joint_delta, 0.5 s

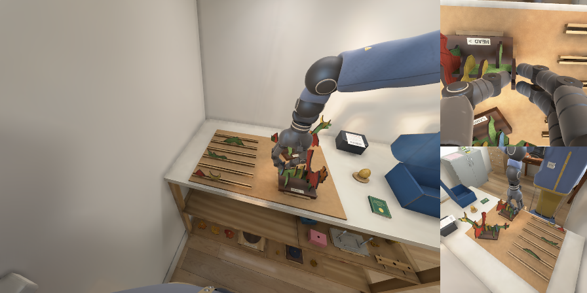R joints 123 32 -117 123 -67 19 89, 626 -112 124, 0 2 -100, 2 100 2, 8, tips 0 -16 175, 15 14 177, -15 15 177. Torso joints 574. Base. Camera 138 20 580, 73 23 -64, 29 -96 0

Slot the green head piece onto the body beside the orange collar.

R515499499498500515499506t500497501i500503501m500503501 B500500500
